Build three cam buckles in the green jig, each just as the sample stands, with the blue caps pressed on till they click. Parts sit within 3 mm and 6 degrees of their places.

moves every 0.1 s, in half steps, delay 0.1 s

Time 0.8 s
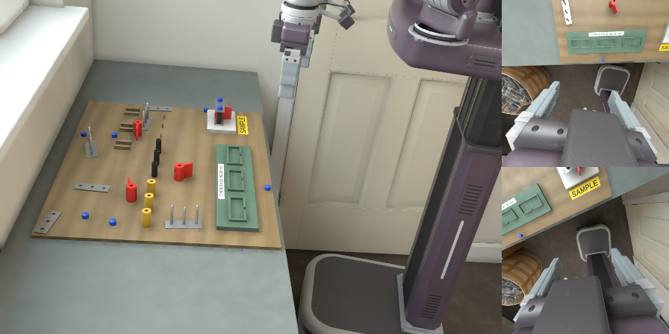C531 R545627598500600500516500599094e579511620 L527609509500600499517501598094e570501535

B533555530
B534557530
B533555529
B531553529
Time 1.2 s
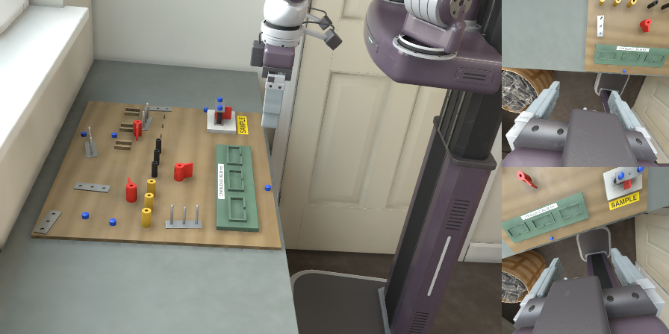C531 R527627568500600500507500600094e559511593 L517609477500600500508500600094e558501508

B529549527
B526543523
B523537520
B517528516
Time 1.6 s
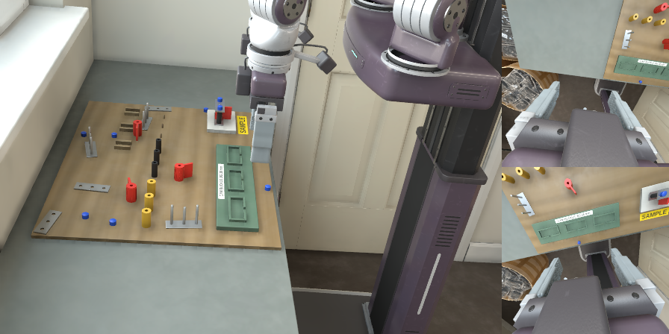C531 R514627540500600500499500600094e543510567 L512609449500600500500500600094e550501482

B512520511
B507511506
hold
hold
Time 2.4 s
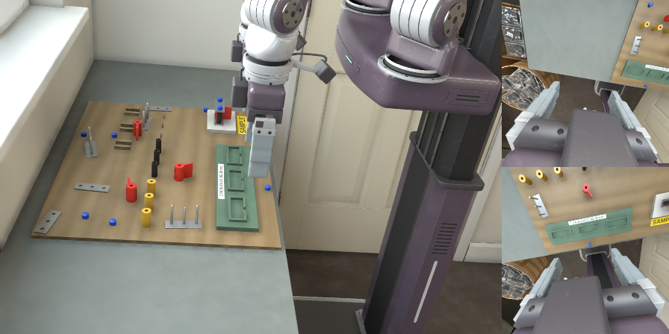C531 R510627531500600500496500600094e537510556 L511609440500600499497501600094e547501471

hold
hold
R505494522500500500460 L513496513500504500460
R505492541500498500460 L524496522500512500460
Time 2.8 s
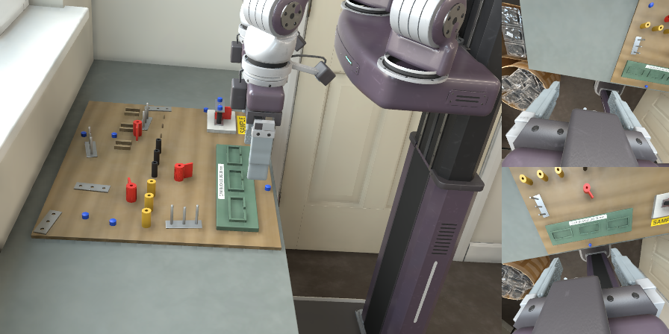C531 R510626531500600500496500600090e537510556 L511609440500600500498500600094e547501471

R508488571500494500476 L542496535499526502467
R512482599500492500500 L555496548499538502500
R514478614500492500500 L555494548500538500500
R513478619500490500500 L546494543501530498500
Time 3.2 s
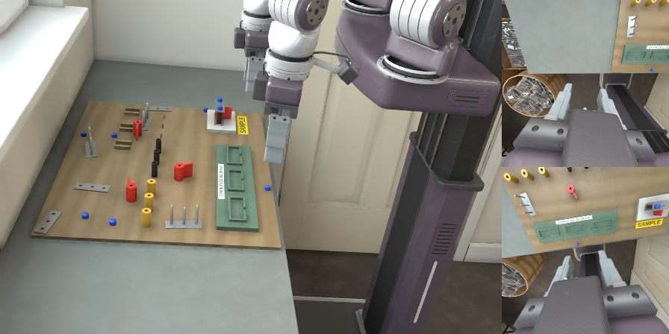C531 R512624548500600499491500600050e537505565 L520609448499600499520501598050e552497475

R513478619500488500500 L533496530501518498500
R512478621502488501500 L520498517
R512480621503488499500 L511500509500502500500
R513480619503486499500
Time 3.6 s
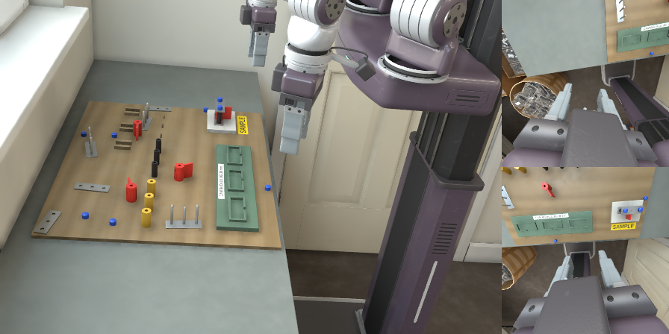C531 R514619575499600498483501598050e540498581 L526608453500600500531500595050e557494479

R512478621503486499500
R512478621503486499500
R512480621503488499500
R512480621503488499500
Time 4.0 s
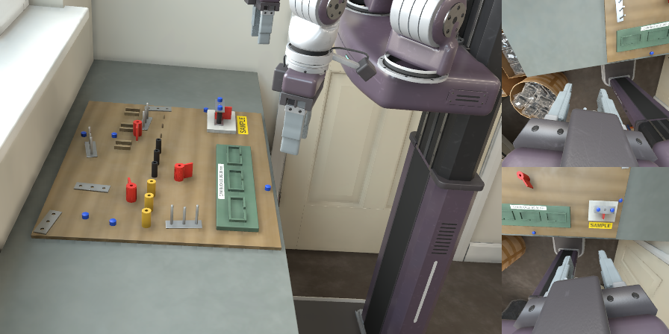C531 R517615601500600498472502596050e544494597 L526608454500600500532500595050e557494479

R513480619503488499500
R512480618504490500500
R510482602504492500500
R509484583 L503498499
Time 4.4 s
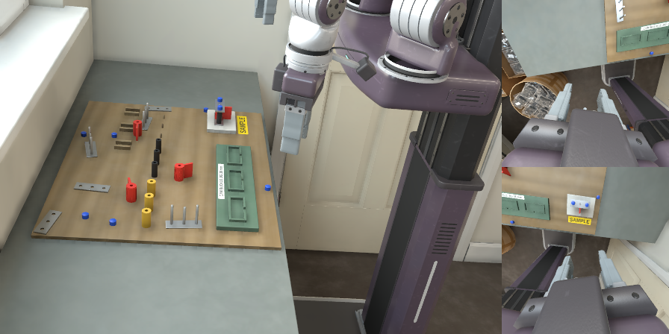C531 R520610627500600499465501594050e549493610 L526608454500600500531500595050e557494479

R506488558503498499500
R504494535
R501496517
R502498504
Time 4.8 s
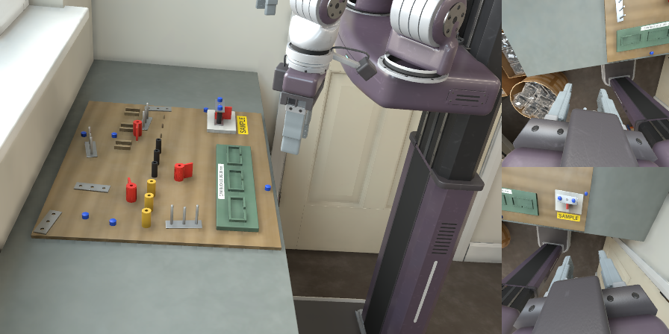C531 R521609638500600499463501593050e551493616 L527608454500600500531501595050e557494479

hold
hold
hold
hold
hold
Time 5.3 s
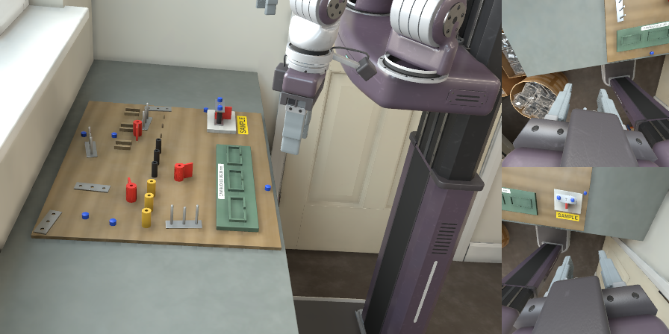C531 R521608638500600500463500593050e551493616 L527608454500600499531501595050e557494479

L503498499
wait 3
R502504501e498504503 L502504501e500506500
R502516501e498516503 L502516501e500516500
R500528500e500528500 L502526501e500528500
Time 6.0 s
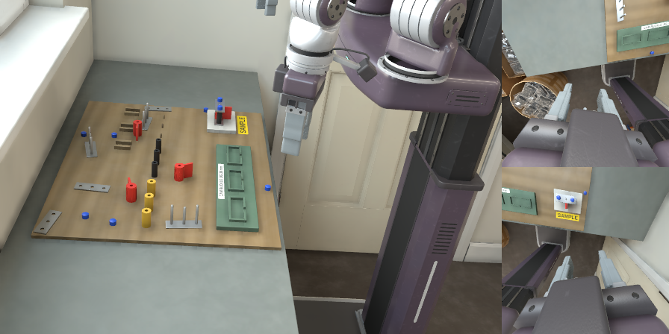C531 R521610638500600500463500593050e551494616 L527609454500600500531500595050e557495479

R500538500e497538501 L502538501e499538497
R503546499e492542505 L501548498e494544494
R503542499e495540504 L501542498e496540495
R500534500e500536500 L502534501e500534500
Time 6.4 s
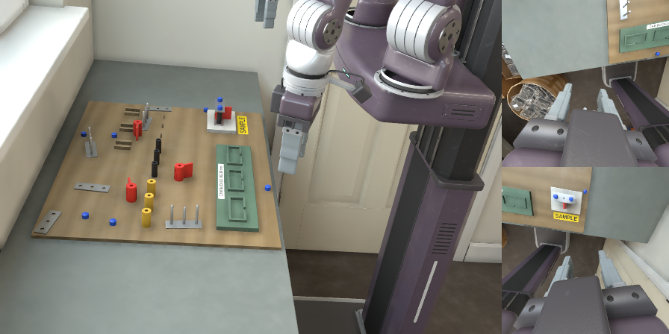C531 R521619638500600500463500593050e550501617 L527619454500600500531500595050e556503479

R502532501e500536500 L502532501e500534500
R503534499e500536500 L503534499e500536500
R503534499e501536498 L503534499e502536501
R502532501e503536499 L502532501e502534501
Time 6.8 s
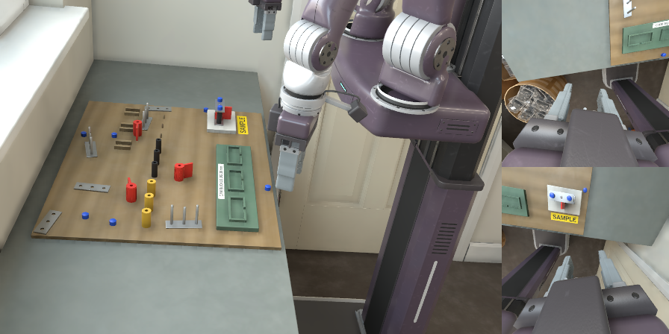C531 R521627638500600500463500593050e550510617 L527627454500600500531500595050e556511478

R502532501e501534498 L500532500e502534501
R501536498e499536502 L500534500e500536500
R501536498e499536502 L502534501e500536500
R502534501e500534500 L503534499e500536500
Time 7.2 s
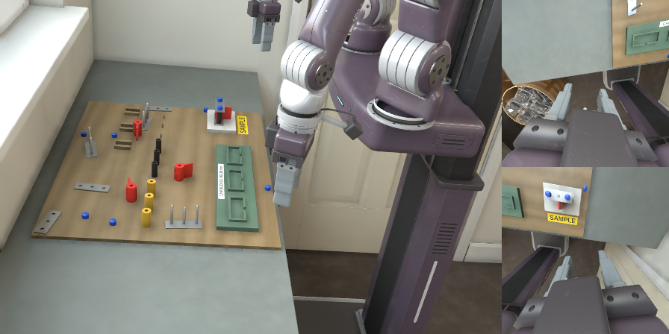C531 R521635638500600500463500593050e550518617 L527635454500600500531501595050e556518479

R502530501e503534499 L503532499e502534501
R503532499e503534499 L502532501e502534501
R503536499e500536500 L502536501e498536499
R502534501e499536502 L500536500e499536497
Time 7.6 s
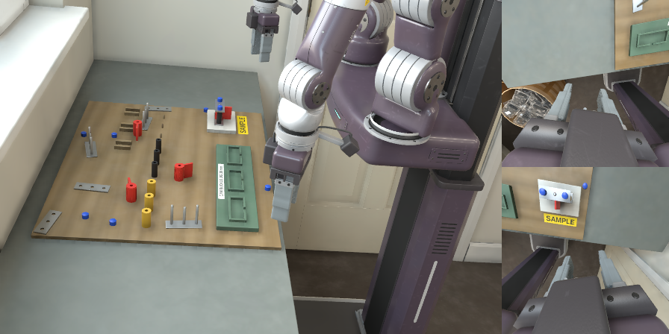C531 R521643638500600500463500593050e550525617 L527642454500600499531501595050e556526479

R500532500e501534498 L501532498e502534501
R501532498e501534498 L503530499e503534502
R503526499e504532498 L502526501e505532503
R502518501e508526495 L502518501e507526504
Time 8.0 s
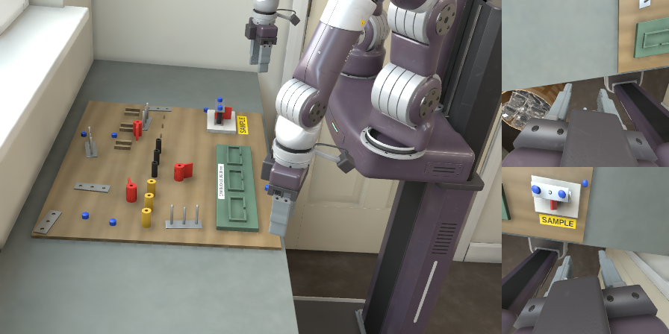C531 R521650638500600500463500593050e550533617 L527650454500600500531501595050e556534479

hold
hold
hold
hold
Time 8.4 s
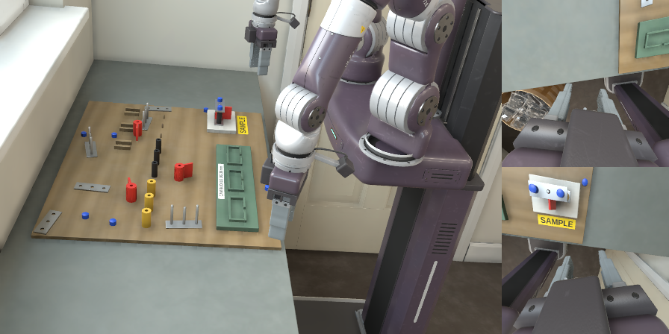C531 R521652638500600500463500593050e551536616 L527651454500600500531501595050e557537480

hold
R486502492499500502522
R467504482499504502500
R438508471500508504500
R413514458499512506500
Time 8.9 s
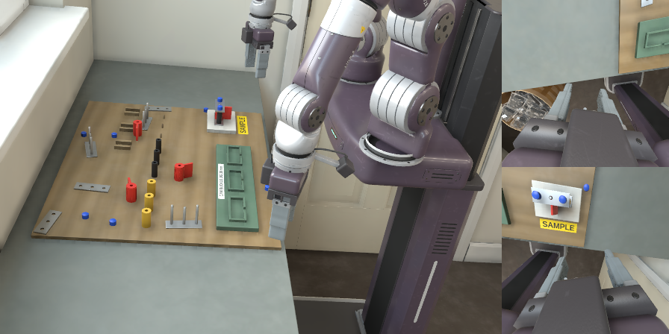C531 R517652636500600499465500593072e549537616 L527651454500600499531501595050e557537479

R398516451497518508500
R393514448496520510500
R393514448497522512500
R392516447496522514500
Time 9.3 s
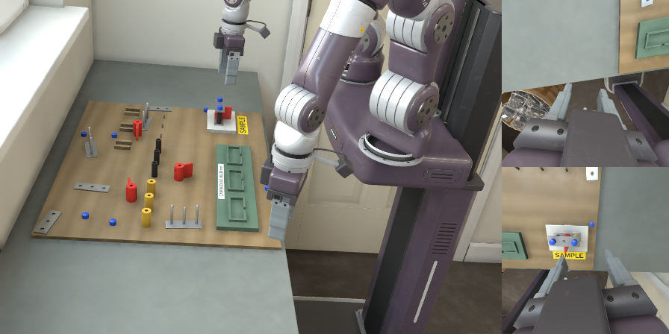C531 R496655626495600499476500597072e537543612 L527651454500600499531501595050e557537480

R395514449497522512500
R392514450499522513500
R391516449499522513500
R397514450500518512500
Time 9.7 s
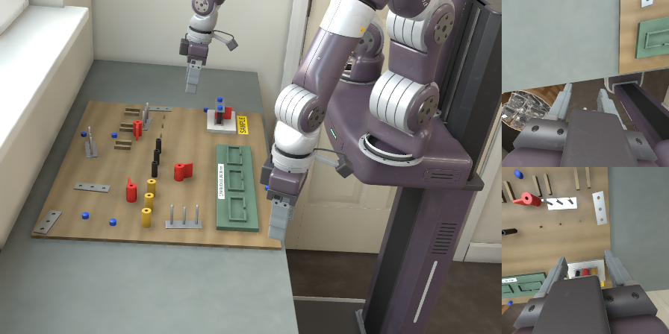C531 R472659615486599499493500600072e525551606 L527651454500600499531501595050e557537480

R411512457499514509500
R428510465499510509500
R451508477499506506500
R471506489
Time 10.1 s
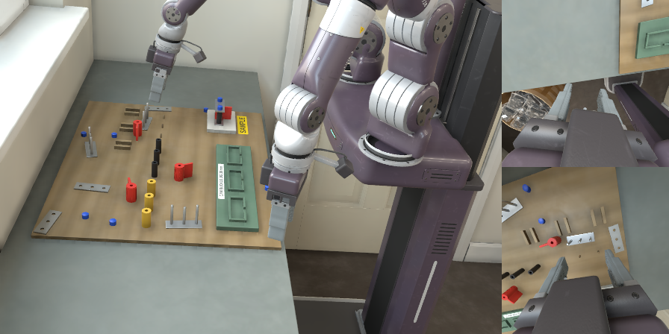C531 R451662605481598501504499600072e515561600 L527651454500600499531501595050e557537480

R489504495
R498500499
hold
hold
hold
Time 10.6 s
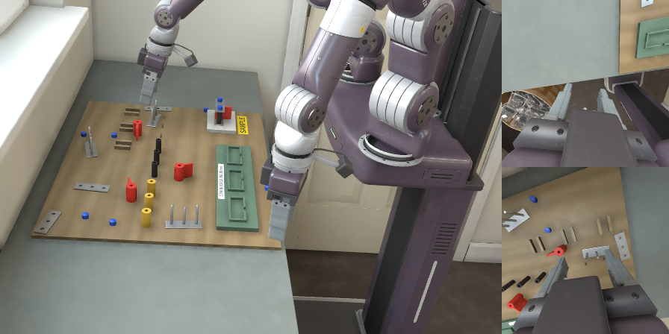C531 R447663603480598501505500600072e513564600 L527651454500600500531500595050e557537479

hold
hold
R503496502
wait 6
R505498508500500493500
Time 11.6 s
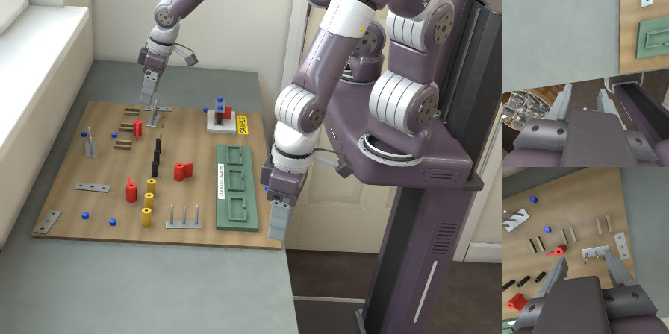C531 R448663603479598501505500600072e513563600 L527651454500600500531500595050e557537479

R508498514500500486500
R512498519499502476500
R514494523499502471500
R512494522498500480500
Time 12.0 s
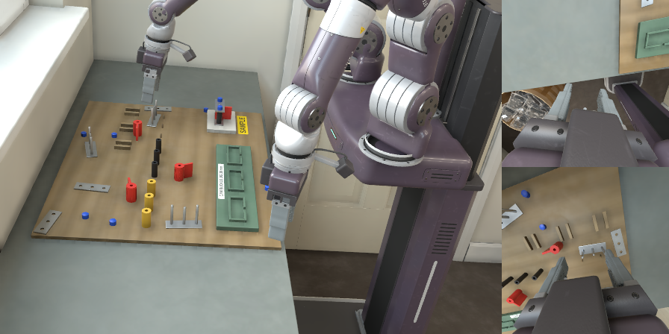C531 R449663606491600501506500600072e511566601 L527651454500600500531500595050e557537479

R508496517
R504498509501500498500
hold
hold
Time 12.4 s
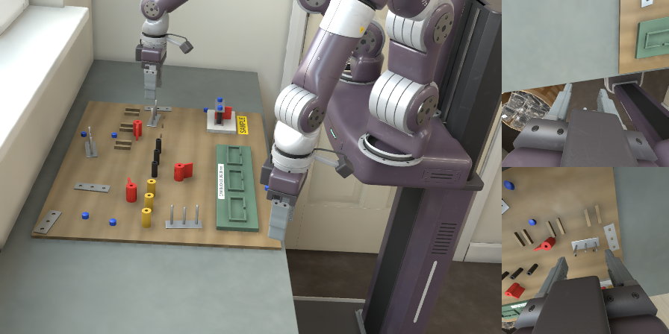C531 R451662610500600500506500600072e509569603 L527651454500600500531501595050e557537479

hold
hold
R504516500
R504534500
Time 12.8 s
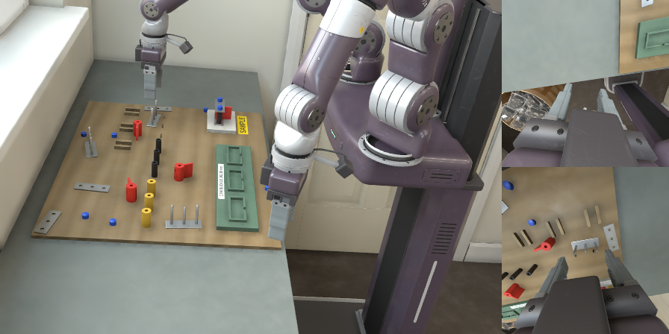C531 R450663610500600500506500600072e509569603 L527651454500600500531500595050e557537479

R504546500
R503550499
R503542499
R502524501
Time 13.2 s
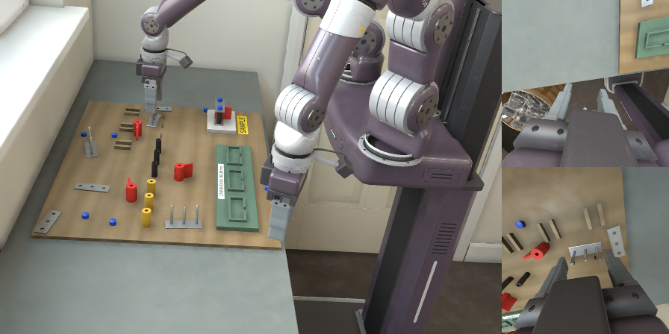C531 R451673609500600500506500600072e507575603 L527651454500600500531500595050e557537479

R502508501499502502500
hold
R502498501500500500500
R502498501
R502498501500500500460
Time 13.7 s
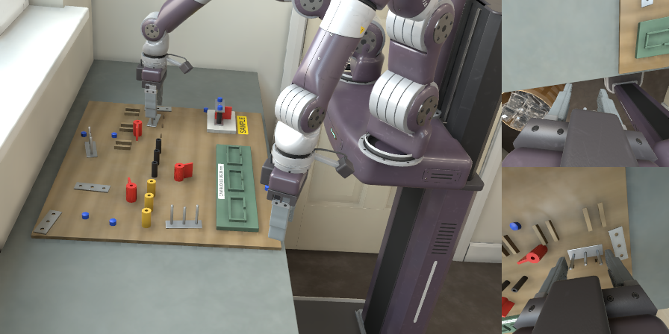C531 R451676609500600500507500600072e506577604 L527651454500600500531501595050e557537479

R503498499500500500460
R503498499500500500460
R502498501500500500490
R502498501500500500490
